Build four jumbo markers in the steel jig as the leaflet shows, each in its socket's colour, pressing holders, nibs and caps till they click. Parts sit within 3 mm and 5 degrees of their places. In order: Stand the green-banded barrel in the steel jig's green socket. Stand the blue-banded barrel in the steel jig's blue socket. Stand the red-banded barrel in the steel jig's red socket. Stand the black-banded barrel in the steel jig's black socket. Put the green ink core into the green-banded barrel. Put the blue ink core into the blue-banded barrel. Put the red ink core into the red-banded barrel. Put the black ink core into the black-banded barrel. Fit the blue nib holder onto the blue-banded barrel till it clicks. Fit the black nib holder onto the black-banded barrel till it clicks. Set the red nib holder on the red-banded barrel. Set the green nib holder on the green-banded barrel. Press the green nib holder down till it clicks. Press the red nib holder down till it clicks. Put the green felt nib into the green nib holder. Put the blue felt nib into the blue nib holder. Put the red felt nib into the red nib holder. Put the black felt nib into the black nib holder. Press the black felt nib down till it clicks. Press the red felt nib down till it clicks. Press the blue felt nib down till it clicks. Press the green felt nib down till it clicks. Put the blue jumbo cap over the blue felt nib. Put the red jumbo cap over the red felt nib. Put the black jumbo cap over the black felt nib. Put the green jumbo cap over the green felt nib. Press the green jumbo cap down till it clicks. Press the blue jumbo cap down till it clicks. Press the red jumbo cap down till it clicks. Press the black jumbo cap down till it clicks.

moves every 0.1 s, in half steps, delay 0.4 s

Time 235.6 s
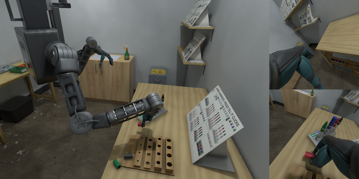C527 R516648435474596489528519594008t515531624i516564625m507545566r490541558e441616391 L443600561501600499425500434096t515512623i521394624m504394625r487393622e369624538

R525418562475524444500t502513496i502487496m500500499
R533432575473522446500t501509498i501492498
R539444585469522447500t500506499i500496499
R544462593467522449500i500495498m500500501e593480544
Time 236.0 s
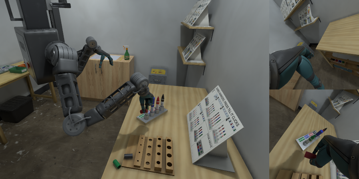C527 R518626440508598481549513586007t515532624i515564625m507545564r490543556e436617390 L443600561501600499425500434096t515512623i521394624m504394625r487393622e369624538

R548474597465520451500r500500501e595484568
R550486601463518457500i501494498e586490589
R550494599463516461500t501508497i501492498
R546514591467514467500t501507498i501494499
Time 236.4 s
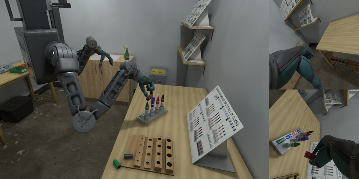C527 R526611454539583459566506575008t516531624i515564625m507545563r490543556e447614392 L443600561501600500425500434096t515512623i521394624m504394625r487393622e369623538

R539536579470512473500t500508498i501492499
R521556548478508482500t500509498i501490498m500500499r500500499
R508562518486504490500t501510497i502489496
R500554500t501509498i502490497
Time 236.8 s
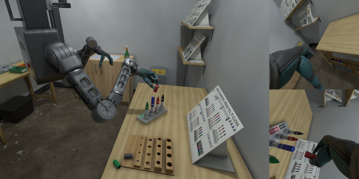C527 R537605473554553435577501564008t516531624i515564625m507545564r490543557e465611410 L443600561501600500425500434096t515512623i521394624m504394625r487393622e369623538

R500536498t501505499i501495499
R500518500m500500501r500500501
Rt500506498
Rm500500502
